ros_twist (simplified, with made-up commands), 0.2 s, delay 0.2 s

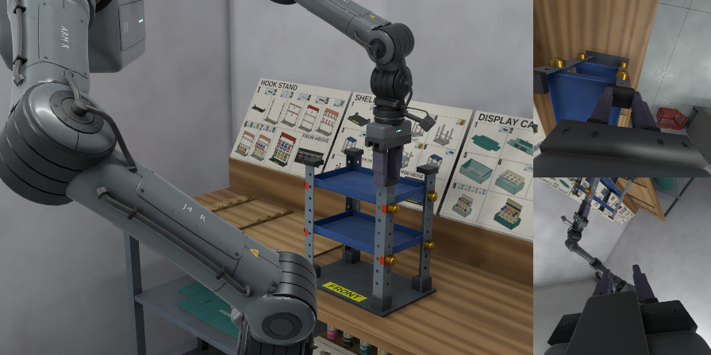R 312 -283 340, -2 100 0, -74 -2 -68, 38. L 565 253 316, -1 1 -100, -75 -66 0, 34. Base. Camera 318 -1215 754, -1 96 -28, 100 0 -1

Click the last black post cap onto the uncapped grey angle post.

right_twist: {linear: {x: 0.000, y: 0.000, z: 0.000}, angular: {x: 0.00, y: 0.00, z: 0.00}}
right_gripper: {position: 0.038}
left_twist: {linear: {x: 0.000, y: 0.001, z: -0.010}, angular: {x: 0.00, y: 0.00, z: 0.00}}
left_gripper: {position: 0.000}
cmd_vel: {linear: {x: 0.000, y: 0.000}, angular: {z: 0.00}}
